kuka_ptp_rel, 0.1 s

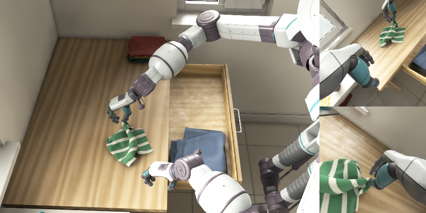R joints 88 38 -86 86 38 -60 66, 850 -163 187, 0 0 -100, 100 -9 0, 14, tips 21 40 153, 30 75 155, 6 75 155. L joints 72 61 -69 115 47 -53 35, 659 217 230, 0 0 -100, -91 42 0, 60, tips 21 -18 153, 30 -98 154, 6 -98 155. Torso joints 495. Base. Camera 682 1061 1618, -1 -67 -74, -100 1 1

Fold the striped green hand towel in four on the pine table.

R: GRIP(20.2)
R: SET_thumb({thumb_x 0.8, thumb_y -3.7, thumb_z 0.0})
R: SET_index({index_x 0.0, index_y 3.8, index_z 0.0})
R: SET_middle({middle_x 0.0, middle_y 3.8, middle_z 0.0})
L: PTP_REL {A1 -0.15, A2 -0.60, A3 0.20, A4 0.12, A5 -1.08, A6 -0.94, A7 1.58}
L: GRIP(54.8)
L: SET_thumb({thumb_x 0.0, thumb_y -2.0, thumb_z 0.0})
L: SET_middle({middle_x 0.0, middle_y -1.0, middle_z 0.0})
